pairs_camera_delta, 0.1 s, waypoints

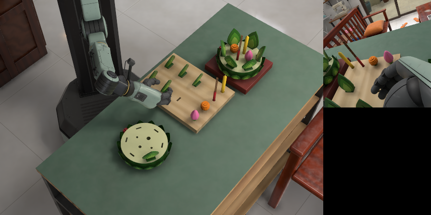R 3 -79 1759, 42 -27 87, 72 68 -14, 36, tips 19 29 148, 30 84 150, 8 84 150, -14 49 79. Base. Camera 1480, -1 -58 -81

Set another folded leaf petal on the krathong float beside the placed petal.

position x=+2 y=-1 z=+5 rotation rx=-0.3 ry=+0.3 rz=+0.3 thumb thumb_x=+0 thumb_y=+0 thumb_z=+0 index index_x=+0 index_y=-2 index_z=+0 middle middle_x=+0 middle_y=-1 middle_z=+0 ring ring_x=+0 ring_y=+0 ring_z=-1 | base forward=+0 left=+0 turn_left=+0.0
